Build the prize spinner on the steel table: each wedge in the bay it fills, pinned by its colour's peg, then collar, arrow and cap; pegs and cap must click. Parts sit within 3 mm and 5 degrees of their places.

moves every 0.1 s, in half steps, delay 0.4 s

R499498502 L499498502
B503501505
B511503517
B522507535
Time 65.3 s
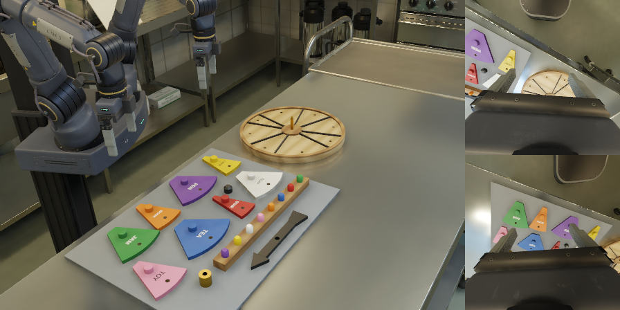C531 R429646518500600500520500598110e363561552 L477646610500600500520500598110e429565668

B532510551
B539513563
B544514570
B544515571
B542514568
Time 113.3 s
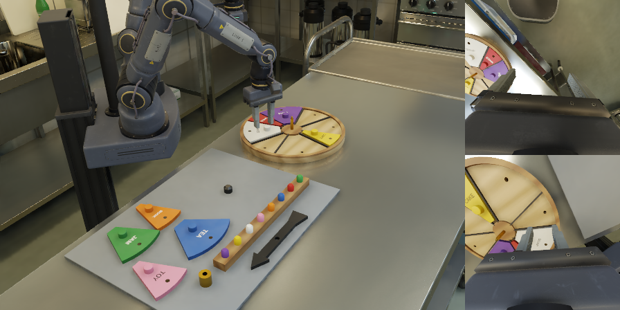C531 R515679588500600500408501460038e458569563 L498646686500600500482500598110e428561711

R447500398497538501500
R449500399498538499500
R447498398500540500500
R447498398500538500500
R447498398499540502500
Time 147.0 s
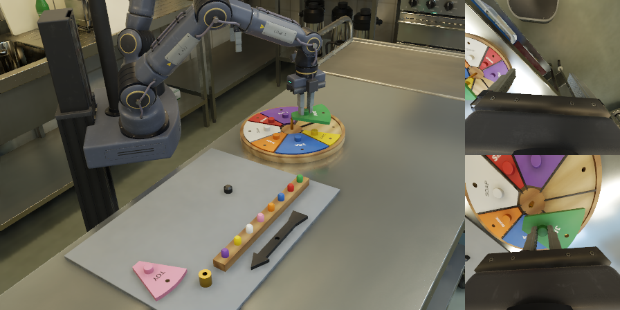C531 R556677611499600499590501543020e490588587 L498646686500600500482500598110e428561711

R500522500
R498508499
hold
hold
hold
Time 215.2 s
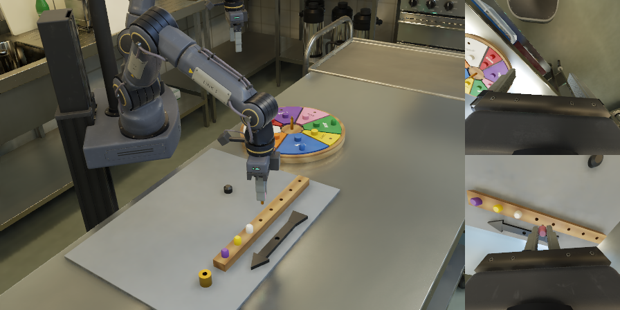C531 R515676505500600500520500598016e454581541 L498646686500600500482500598110e428561711

R538498613e521498517
R540498614
R537498608
R539498611
R539498611
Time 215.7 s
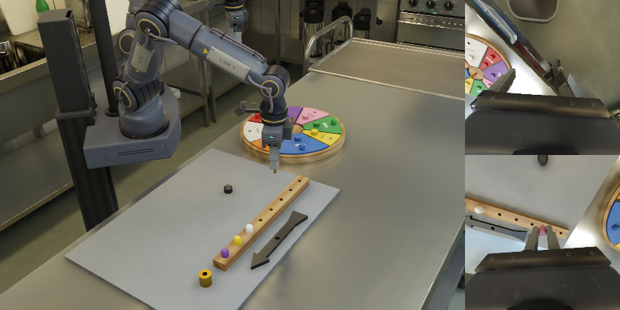C531 R525674533500600500520500598016e458577548 L498646686500600500482500598110e428561711

R537498610
R539498611
R540498614
R539498611
R538498613
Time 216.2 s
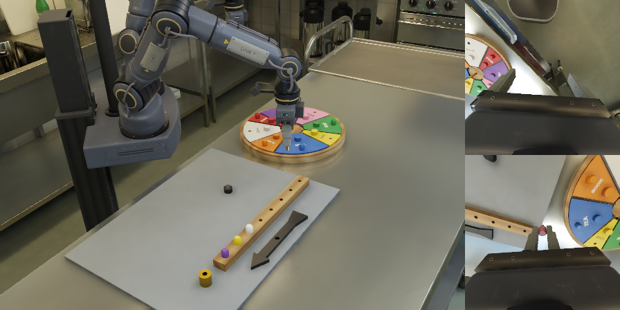C531 R535674561500600500520500598016e467578554 L498646686500600500482500598110e428561711

R539498611e553526544
R539498611e554530548
R537500608e553530554
R539498611e551532564
R539498611e549536570
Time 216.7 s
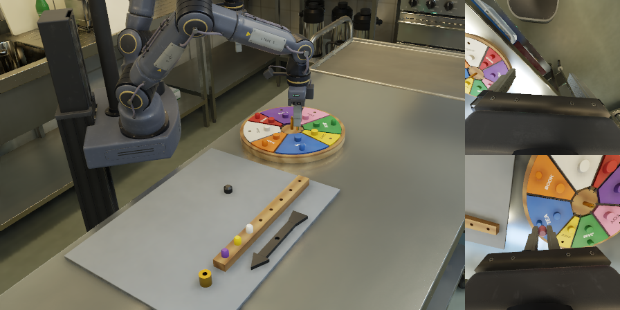C531 R545674590499600500520500598016e480583565 L498646686500600500482500598110e428561711

R539500611e547540576
R536506606501500498500e542544576
R534512601
R530524586
R524532568
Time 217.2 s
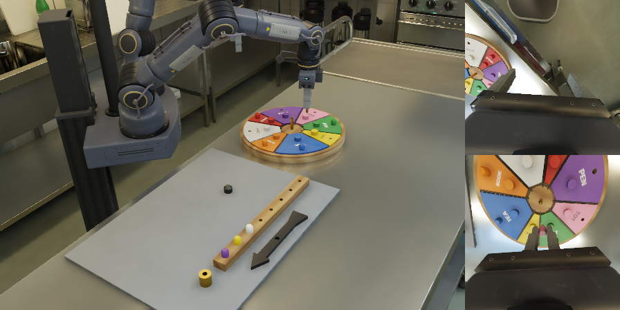C531 R556674618499600500520500598016e493592582 L498646686500600500482500598110e428561711

R513544542
R505548519
R500536504
R500524500
hold
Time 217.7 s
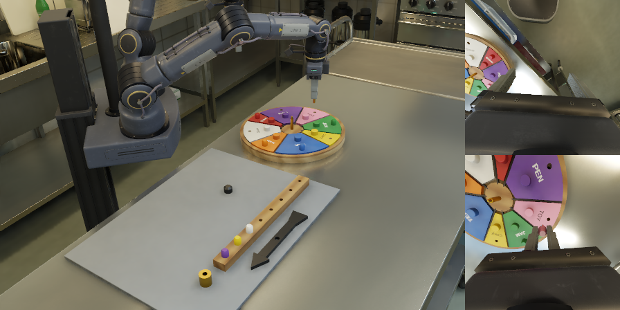C531 R564679640500600500520500598016e500603598 L498646686500600500482500598110e428561711

R498502499
hold
hold
hold
hold
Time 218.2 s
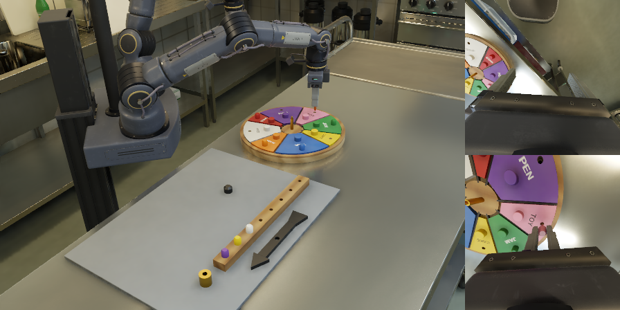C531 R564687641500600500520500598016e502606599 L498646686500600500482500598110e428561711

hold
R497498497
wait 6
R497502501
R497506501
R497510501
R498510499
R498510499
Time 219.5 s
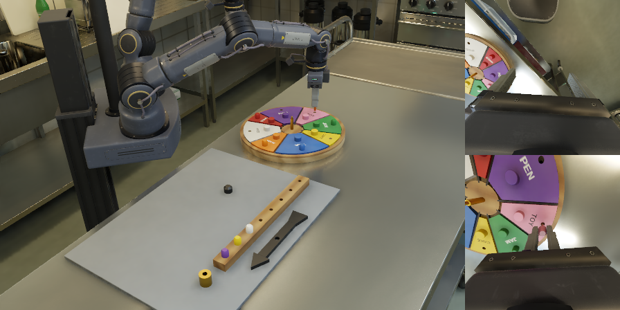C531 R564687641500600500520500598016e502606598 L498646686500600500482500598110e428561711

R498510499
R497512501
R497512501
R497514501
R498514499
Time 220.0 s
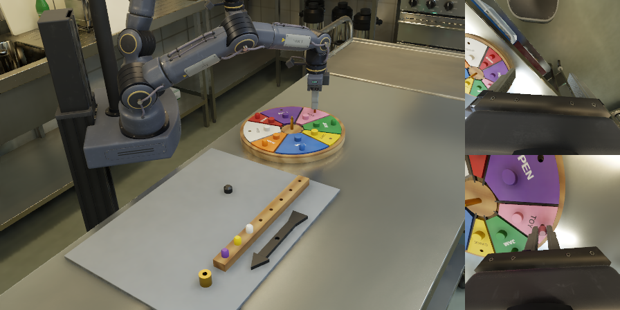C531 R564689641500600500520500598016e502607599 L498646686500600500482500598110e428561711

R498514499
R498516499
R498520499
R497522501
R497518501
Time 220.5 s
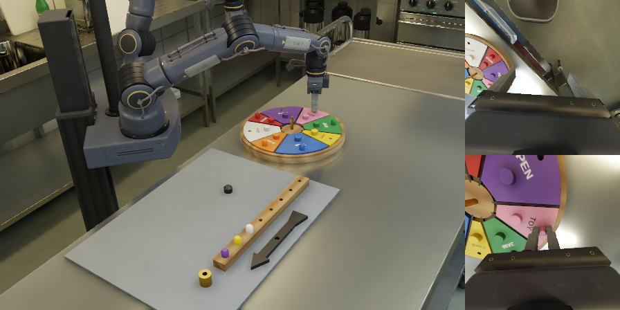C531 R564692641500600500520500598016e502608599 L498646686500600500482500598110e428561711

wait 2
R498508499
R498500499500500500515
hold
R497498501
hold
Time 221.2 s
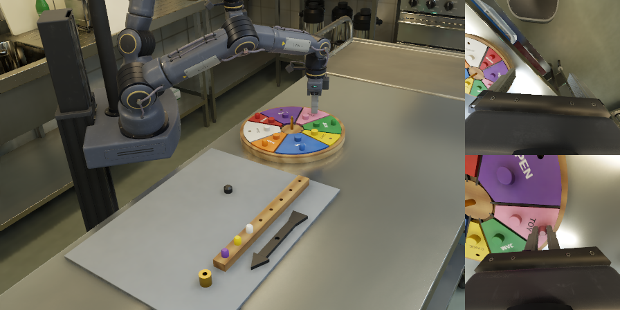C531 R564693641500600500520500598016e503609599 L498646686500600500482500598110e428561711

hold
hold
hold
hold
hold
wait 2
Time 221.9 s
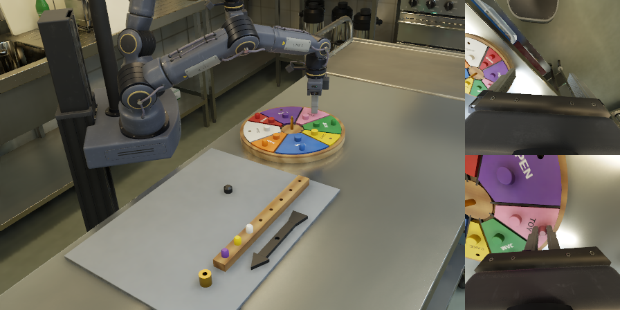C531 R564693641500600500520500598026e503608599 L498646686500600500482500598110e428561711

hold
R499478497500500500503
R496456494
R489438478
R479436457e482456456
R470450425
R461470402
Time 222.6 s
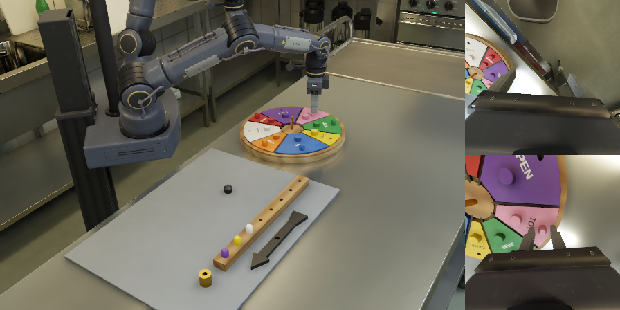C531 R564689641500600500520500598034e502606599 L498646686500600500482500598110e428561711

R456486391
R455494388
R455498388
R456500391
R455498388
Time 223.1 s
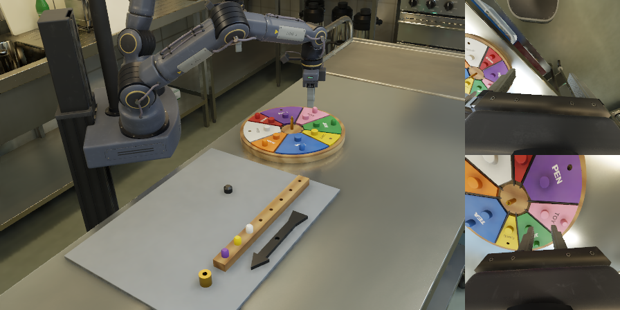C531 R556679622501600500520500598034e494593582 L498646686500600500482500598110e428561711

R454498390
R454498390e450482443
R456498391
R457498389
R455498393
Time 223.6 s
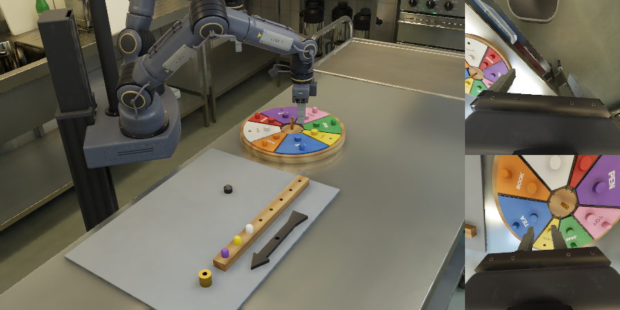C531 R546679593500600500520500598034e481584565 L498646686500600500482500598110e428561711

R455500393
R455498393
R455498388
R455498388
R456498391
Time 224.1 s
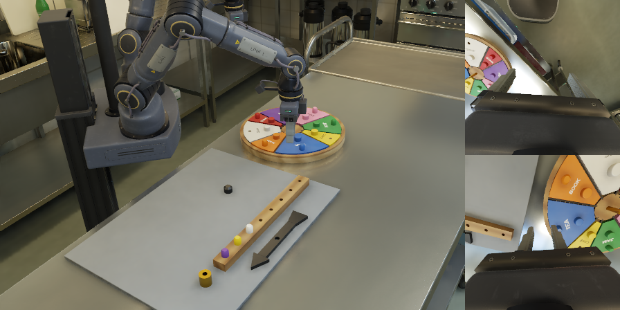C531 R535679565500600500519500598034e468580554 L498646686500600500482500598110e428561711

R454498390
R455498393
R454498390e474508470
R454498390
R454500390
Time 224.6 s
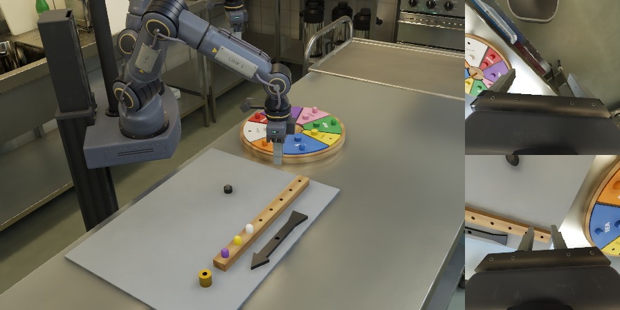C531 R524679537500600500519500598034e458578547 L498646686500600500482500598110e428561711

R456500391
R457502396
R458508398
R460514408
R471524429
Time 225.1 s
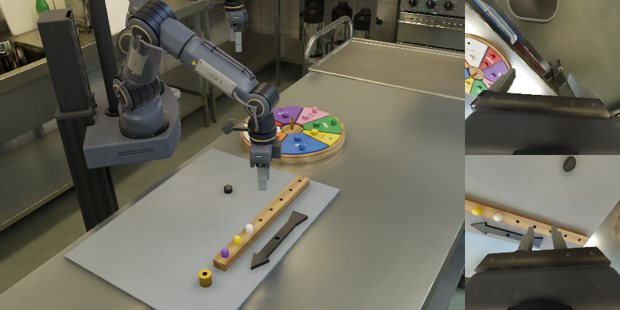C531 R513679509500600500519500598034e453581540 L498646686500600500482500598110e428561711

R479528452
R487524475
R493516491
R498506499
hold
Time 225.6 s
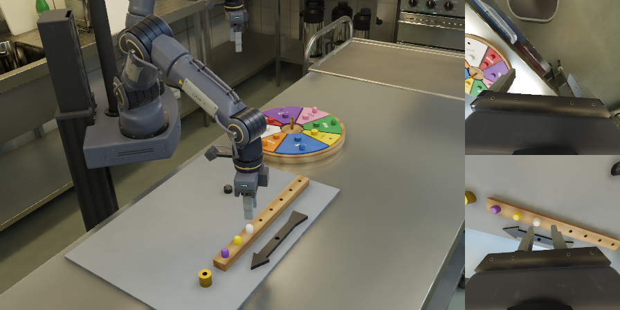C531 R505684488500600501520499598034e452588532 L498646686500600500482500598110e428561711

R499498502
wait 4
R498498504
hold
hold
hold
R497510501
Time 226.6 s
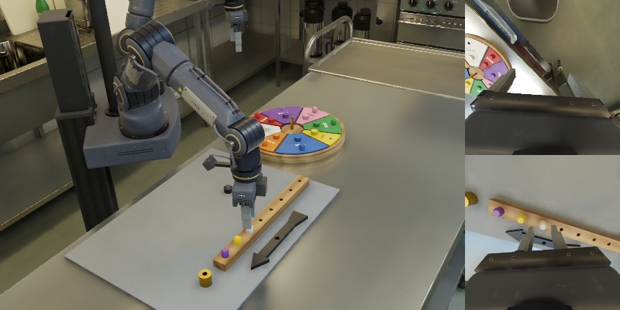C531 R505686486500600500520500598034e452589531 L498646686500600500482500598110e428561711

R496522500
R495530502
R497528501
R498520504
R499506502
hold
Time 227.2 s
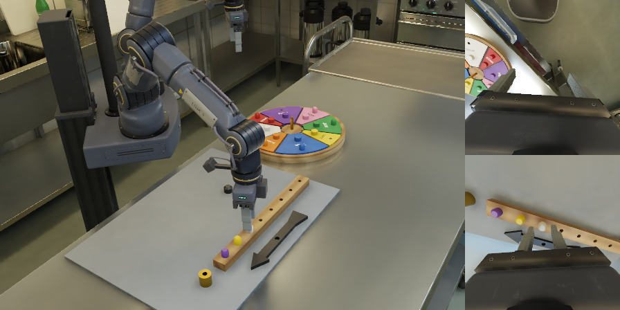C531 R504689487500600500520500598034e453591530 L498646686500600500482500598110e428561711

R497496501500500500465
hold
hold
hold
hold
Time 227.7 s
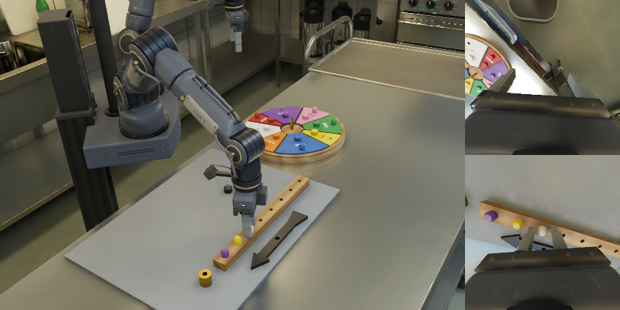C531 R504693487500600500520500598034e454592530 L498646686500600500482500598110e428561711

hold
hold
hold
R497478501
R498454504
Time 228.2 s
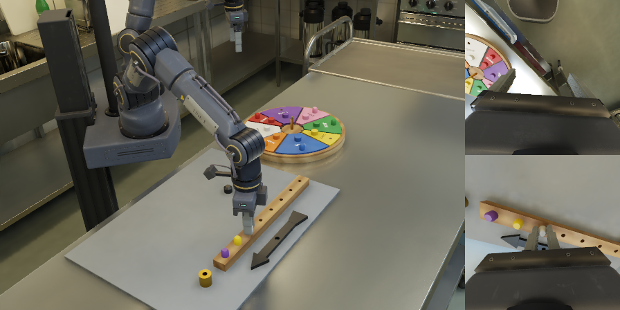C531 R504693487500600500520500598016e454592530 L498646686500600500482500598110e428561711

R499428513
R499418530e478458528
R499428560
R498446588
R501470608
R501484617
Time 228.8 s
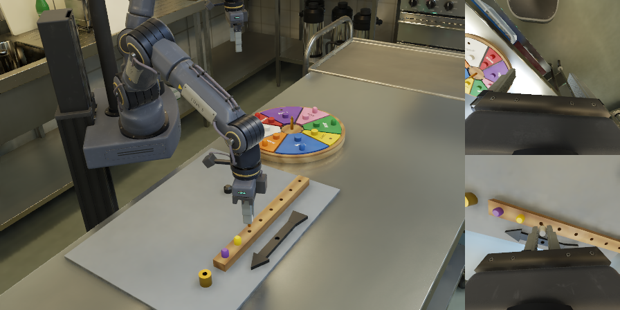C531 R505681489500600500520500598017e451586534 L498646686500600500482500598110e428561711

R501496617
R502498616
R501498617
R500498615
R501498619
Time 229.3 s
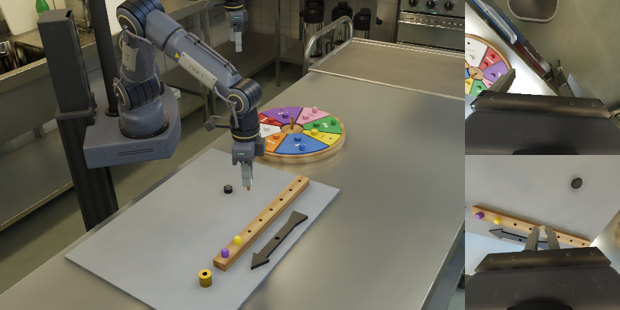C531 R505673515500600500520500598016e446573546 L498646686500600500482500598110e428561711

R501498617
R501498619
R502498616
R501498613
R500498615e516502504
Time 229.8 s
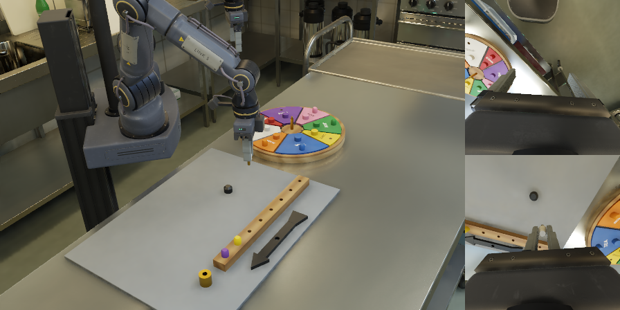C531 R506674545500600500520500598016e443568554 L498646686500600500482500598110e428561711

R499498617e523506503
R501500617
R501500617
R500502615
R499506612
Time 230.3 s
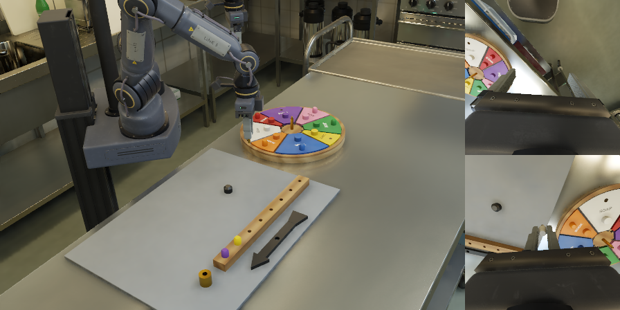C531 R506673574500600500520500598016e446567557 L498646686500600500482500598110e428561711

R500512604
R500522589
R500532569
R500542541e553526513
R500548522
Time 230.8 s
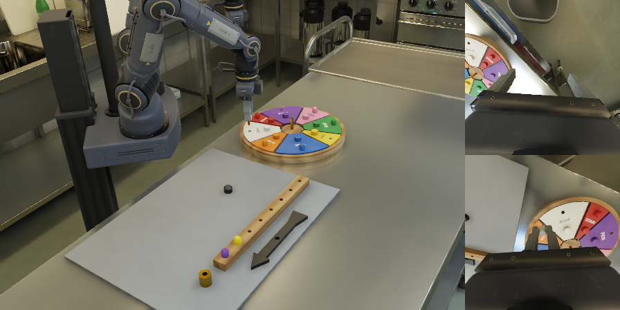C531 R507675603500600500519500598016e459570561 L498646686500600500482500598110e428561711

R498538506
R497520501
R498506499
hold
hold
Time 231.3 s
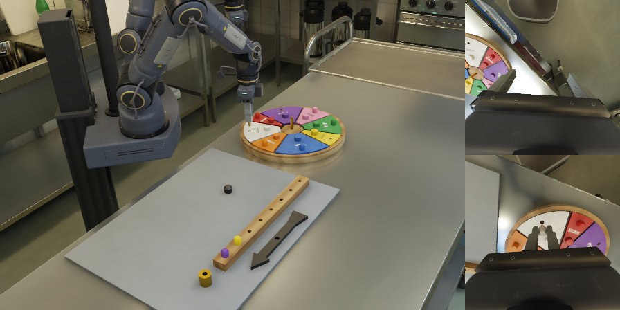C531 R507685613500600500520500598016e471576565 L498646686500600500482500598110e428561711

hold
hold
R498500499
hold
hold
R498498499
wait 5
R498502499
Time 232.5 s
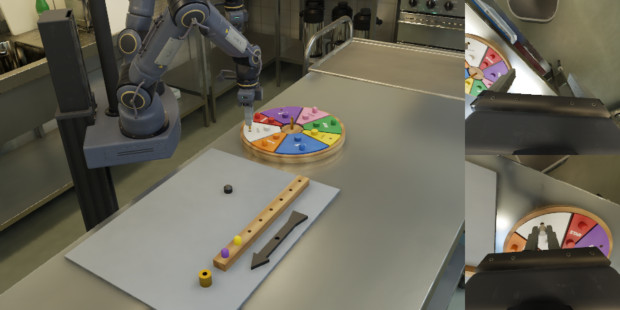C531 R507686613500600500520500598016e472576565 L498646686500600500482500598110e428561711

R497506501
R496510500
R497510501
R497510501
R497512501
R498512499
R498512499
R498514499
